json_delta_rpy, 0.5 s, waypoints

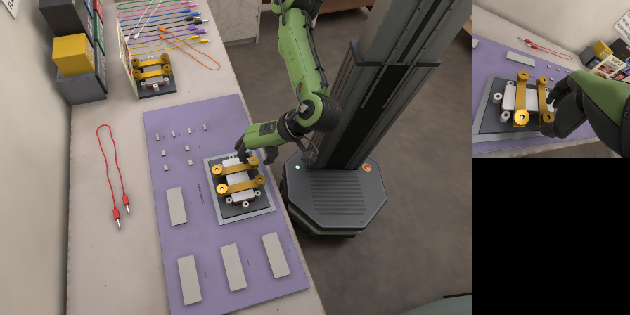R 284 -459 99, 0 -2 -100, -22 -97 2, 37, tips 15 21 125, 24 73 125, 7 73 125, -10 40 66. Base. Camera 651 -512 728, -51 0 -86, 0 100 1

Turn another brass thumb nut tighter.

{"arm": {"position": {"x": -5.5, "y": -1.1, "z": -2.6}, "rotation": {"roll": 0.5, "pitch": -0.1, "yaw": 33.7}, "grip": 0.39, "thumb": {"thumb_x": 0.2, "thumb_y": 0.1, "thumb_z": 0.0}, "index": {"index_x": 0.0, "index_y": -0.1, "index_z": 0.0}, "middle": {"middle_x": 0.0, "middle_y": -0.1, "middle_z": 0.0}, "ring": {"ring_x": 0.0, "ring_y": 0.0, "ring_z": -0.5}}}
